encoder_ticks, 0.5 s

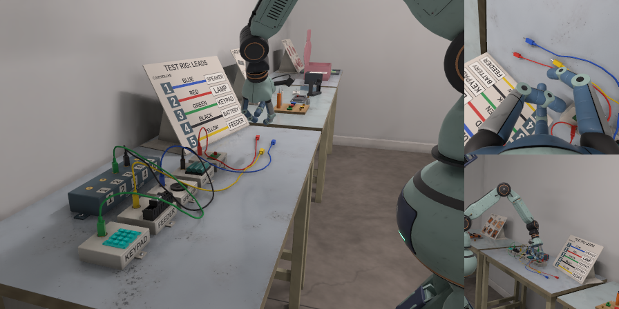R joints 26 34 103 -48 32 -66, 439 -341 118, 1 -49 -87, 15 86 -49, 29, tips 0 29 102, 17 9 146, -17 10 147. Torso joints 284. Base. Camera 191 722 378, 29 -90 -33, -95 -31 0
2338,2432,3221,1501,2410,1295,29,0,29,102,17,9,146,-17,10,147,284,0,0,2048

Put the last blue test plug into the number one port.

2369,2555,3210,1104,2427,1578,28,0,29,102,17,8,146,-16,10,147,284,0,0,2048
